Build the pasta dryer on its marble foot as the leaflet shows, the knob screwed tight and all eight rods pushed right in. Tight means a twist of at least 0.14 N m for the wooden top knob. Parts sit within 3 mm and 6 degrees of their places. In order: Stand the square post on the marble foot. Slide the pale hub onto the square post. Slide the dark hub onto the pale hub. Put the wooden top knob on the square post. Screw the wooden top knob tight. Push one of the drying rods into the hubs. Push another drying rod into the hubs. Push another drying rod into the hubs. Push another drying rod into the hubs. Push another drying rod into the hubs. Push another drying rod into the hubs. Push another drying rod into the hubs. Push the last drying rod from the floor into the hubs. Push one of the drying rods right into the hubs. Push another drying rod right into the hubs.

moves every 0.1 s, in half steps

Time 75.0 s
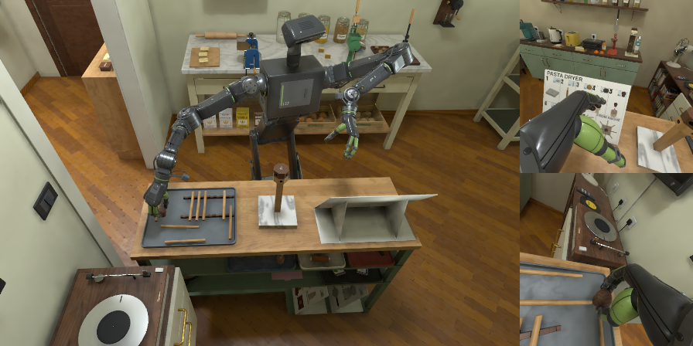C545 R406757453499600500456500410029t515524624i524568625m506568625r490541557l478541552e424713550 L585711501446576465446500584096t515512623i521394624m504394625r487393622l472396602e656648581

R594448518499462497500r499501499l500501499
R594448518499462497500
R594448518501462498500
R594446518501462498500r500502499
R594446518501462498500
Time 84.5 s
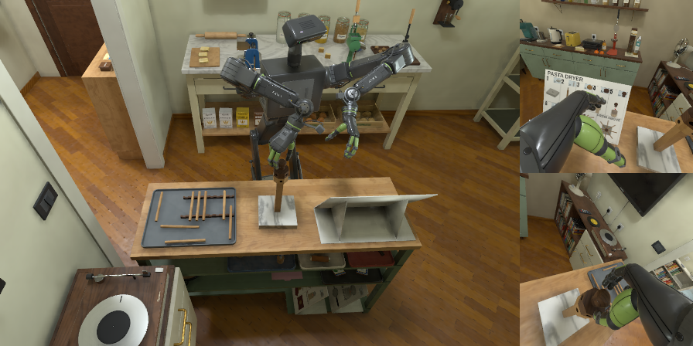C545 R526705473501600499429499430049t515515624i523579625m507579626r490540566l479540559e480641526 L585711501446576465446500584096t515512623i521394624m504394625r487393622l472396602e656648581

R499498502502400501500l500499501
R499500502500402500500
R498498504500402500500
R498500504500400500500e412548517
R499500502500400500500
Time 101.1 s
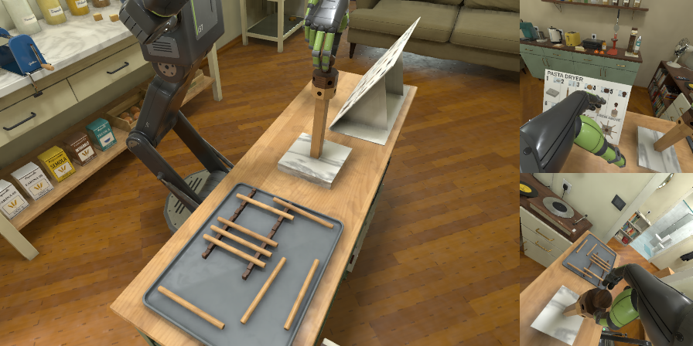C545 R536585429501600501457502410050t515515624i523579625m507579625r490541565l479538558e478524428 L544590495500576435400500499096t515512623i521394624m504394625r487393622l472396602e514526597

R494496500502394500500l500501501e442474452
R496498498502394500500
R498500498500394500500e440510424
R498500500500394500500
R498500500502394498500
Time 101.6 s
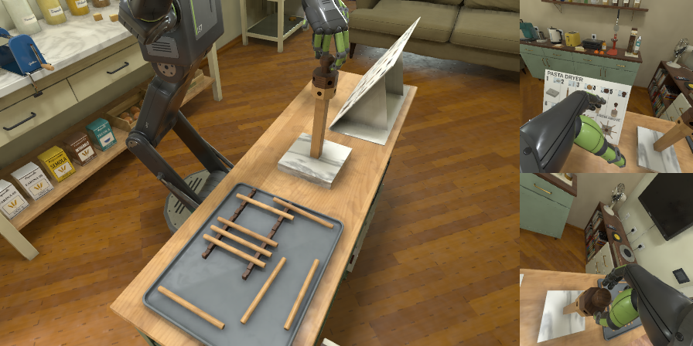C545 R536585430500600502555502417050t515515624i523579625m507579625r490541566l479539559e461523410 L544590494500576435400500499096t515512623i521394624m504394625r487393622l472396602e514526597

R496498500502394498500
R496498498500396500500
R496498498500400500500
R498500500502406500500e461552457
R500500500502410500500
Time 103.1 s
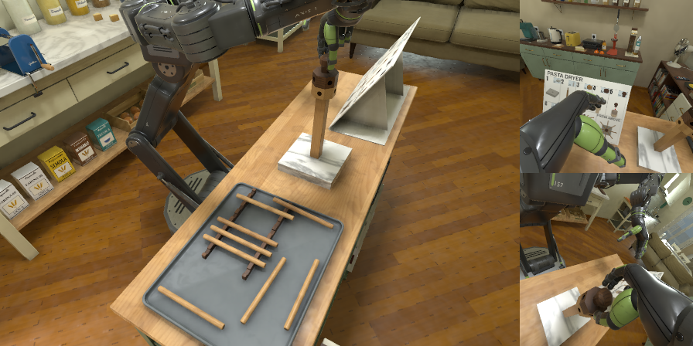C545 R536585429501600502494498600049t515515624i523579625m507579625r490541566l479539559e470556398 L544590494500576436400500499096t515512623i521394624m504394625r487393622l472396602e514526596

R494498500498498500500
R496496500
Rt500505500i500495500m500495500
hold
Rt500505500i500495500m500495500
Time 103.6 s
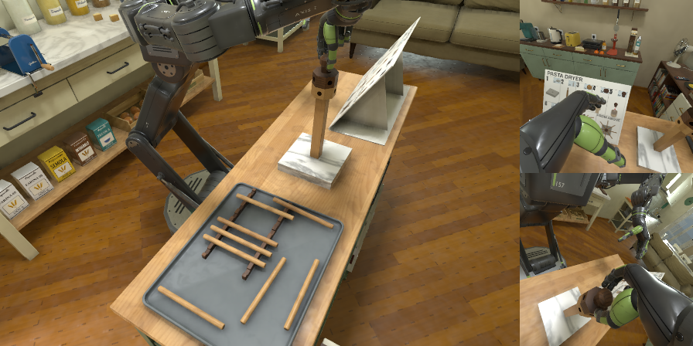C545 R536584429500600502494498600041t515519624i523575625m507575625r490541566l479539559e470556399 L544590494500576436400500499096t515512623i521394624m504394625r487393622l472396602e514526597

Rt500504500i500495500m500495500
Rt500504500i500495500m500495500
Rt500504500i500495500m500495500
Rt500504500i500495500m500495500
Rt500499500i500497500m499500500
Rt501513497i499494498m499495498r500500499l500500499
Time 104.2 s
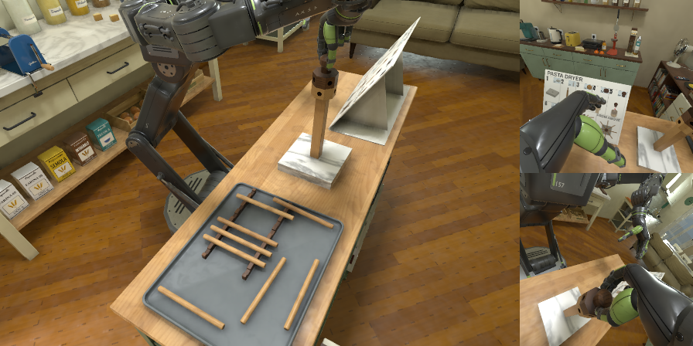C545 R536584429500600502494498600032t515521625i524568626m506569625r490541566l479539559e470556399 L544590494500576436400500499096t515512623i521394624m504394625r487393622l472396602e514526597

Rt502525493i499489497m499490496r500500497l500500497
R498498500500510500500t503533488i498485495m500485494l501500497
R496498500500550500500t502523493i499489497m500489496r500500497
R496498500498590500500t502520494i498490497r500500497l501501498e426496451
R494498500498606500500t503522494i498489497l500500498
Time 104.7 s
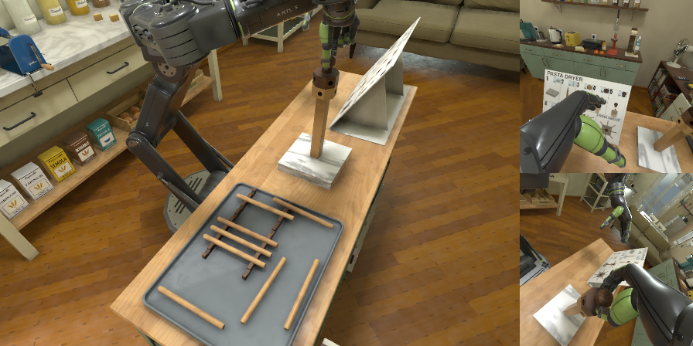C545 R536585429500600500539500592028t515525624i524567625m506569625r491541561l479540555e461556393 L544590494500576435400500499096t515512623i521394624m504394625r487393622l472396602e514526597

R496498500500606500500t503525492i498488496m500487495r500500497l500500498
R498498500502602500500t503529490i498486496m500486495l500500498e438474479
R498498502502596500500t503530489r499500497l500501498
R498498502500592500500l500501498
R498498502500590502500t504530489r500501498e488464507
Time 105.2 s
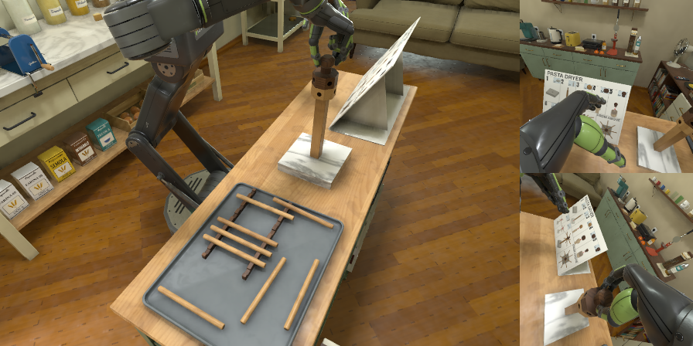C545 R536585429500600502597500524028t515525624i524567625m506569625r490540558l479540552e446550388 L544590494500576436400500499096t515512623i521394624m504394625r487393622l472396602e514526596

R498498502500592502500
R498498504498596502500i498485495m499485494l500501499
R498496504498598502500r499501499e541448537
R498496502500604502500
R498496502500608502500
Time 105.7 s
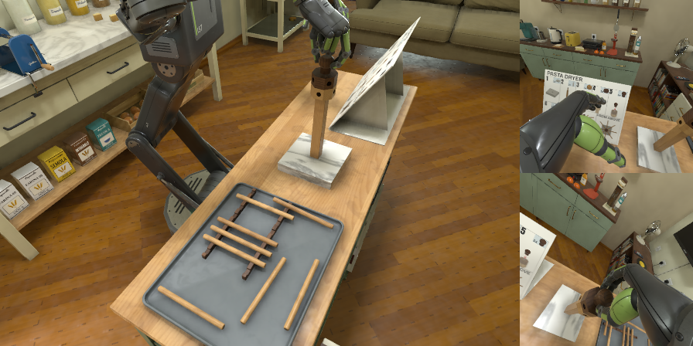C545 R536585429500600503577502436028t515525624i524567625m505569625r490542556l478541551e453538395 L544590494500576436400500499096t515512623i521394624m504394625r487393622l472396602e514526596

R498496504498608502500e571450571
R498496502498608502500
R498496502500608502500e572478575
R498496504500608504500e564478581
R496496502500608504500e560484582
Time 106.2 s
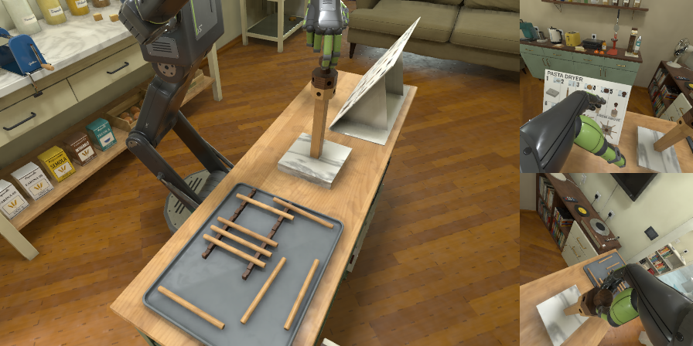C545 R536585429501600503485503401028t515525624i524567625m505569625r490542556l478541551e472528414 L544590494500576436400500499096t515512623i521394624m504394625r487393622l472396602e514526596

R496496502500608502500e554494574
R496496502500608502500e551510564
R496494500500592502500e540510555
R498494500500552500500
hold
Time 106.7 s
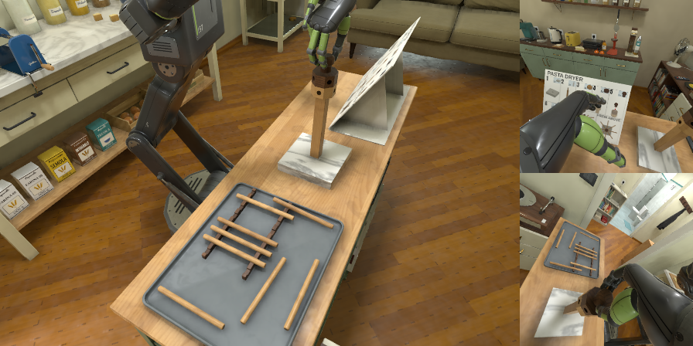C545 R536585429501600502421502438028t515525624i524567625m505569625r490542556l478541551e482529429 L544590494500576436400500499096t515512623i521394624m504394625r487393622l472396602e514526596

hold
R496496498500500500500
hold
hold
hold
hold
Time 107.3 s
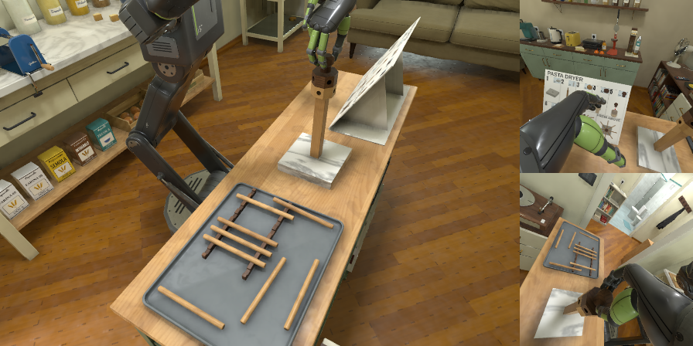C545 R536585429501600502421502439028t515525624i524567625m505569625r490542556l478541551e483529429 L544590494500576435400500499096t515512623i521394624m504394625r487393622l472396602e514526597

R494496500
hold
hold
Rt503527491i498487496m500487495r500501499
R496494500t501513497i499494498m500494498r500501500
Rt500499500i500501500m500501500r500499500
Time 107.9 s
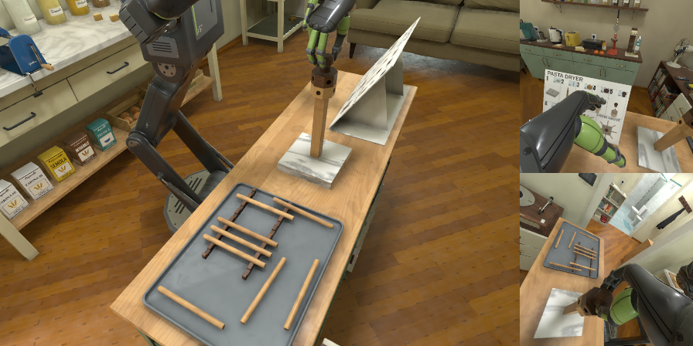C545 R536585429501600502421502438029t515525624i524568625m506569625r490543556l478541551e482529429 L544590494500576435400500499096t515512623i521394624m504394625r487393622l472396602e514526597

Rt500497500i500502500m500502500r500499500
Rt500496500i500504500m500504500
Rt500490500i500511500m500510500r500499502l500499501
Ri500509500m500509500r500499506l501498505
Rt500495500m501505500r500499505l500499504
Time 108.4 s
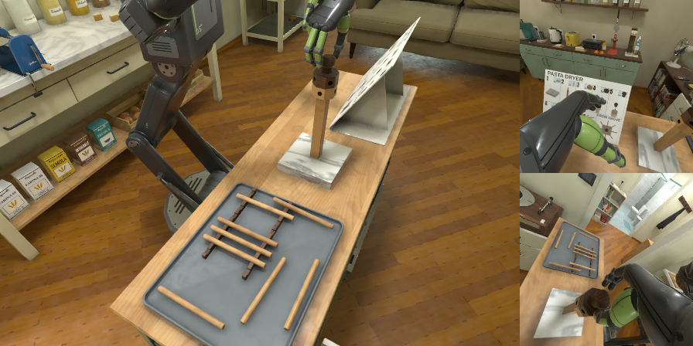C545 R536584429501600502421502438049t515514624i524578625m506579625r490540560l478540554e482528429 L544590494500576435400500499096t515512623i521394624m504394625r487393622l472396602e514526597

R498500498500498500500l500499503
R498500498500468500500r500500502l500500502
R496498500500426498500r500500502e469470484
R494496500500402498500r500500502l501500502
R494496498500398498500r500500502
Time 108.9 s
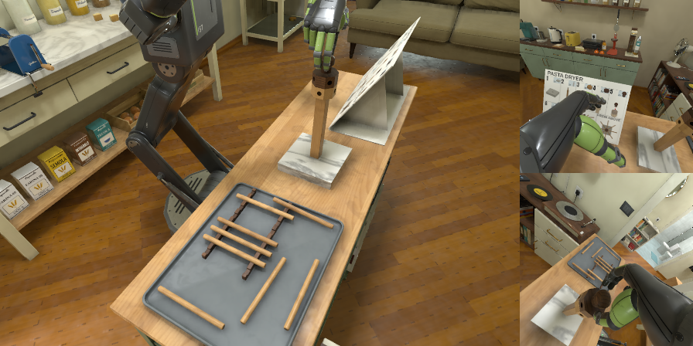C545 R536584429501600503467503406050t515514624i524579625m507579625r490540564l478539557e476523425 L544590495500576435400500499096t515512623i521394624m504394625r487393622l472396602e514526597

R498498498500398498500r500500502l500500502e444480448
R498500498500398498500r500500502l500500502
R498500500500398498500
R498498500500398498500e433518429
R496498500500396498500
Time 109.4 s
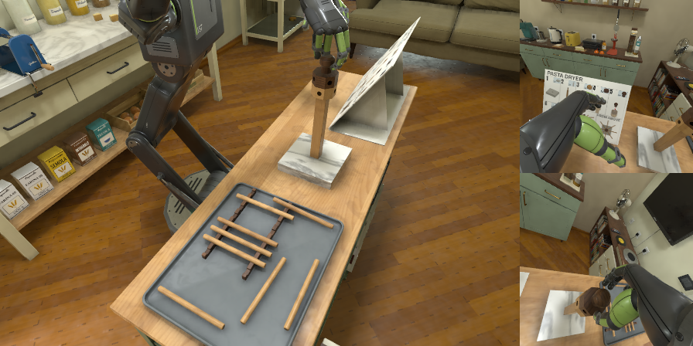C545 R536584429501600502561501421050t515514624i524579625m507579625r490540566l478539559e458523408 L544590494500576435400500499096t515512623i521394624m504394625r487393622l472396602e514526596

R494498500500396500500
R496498500500400500500e443550438
R498500498502404498500
R500500500502408498500
R500500500502414498500
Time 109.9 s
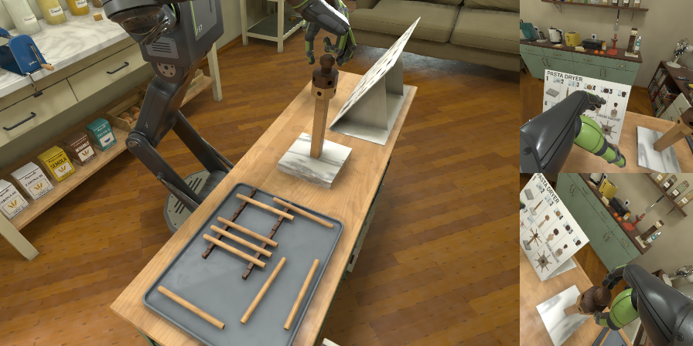C545 R535584429501600502600499501050t515514624i524579625m507579625r490540566l478539559e444537392 L544590494500576436400500499096t515512623i521394624m504394625r487393622l472396602e514526596

R500500500502414500500e504570472
R500500502500410500500e524584478
R498500500500406498500e541576491
R498500500502402500500
R498500502500398500500
